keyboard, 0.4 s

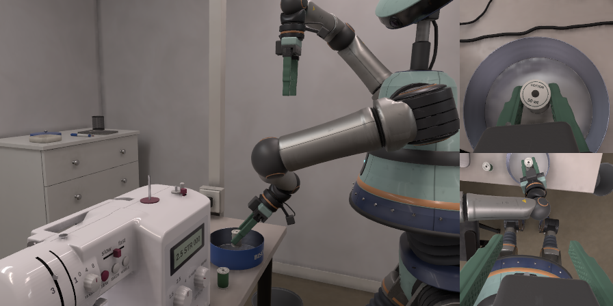R 164 -5 964, 0 100 0, 37 0 93, 80. L 23 428 975, -65 76 2, 4 1 100, 29. Camera 488, 0 17 98, 100 -1 0

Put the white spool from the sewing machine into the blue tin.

L> f26 s1 x29
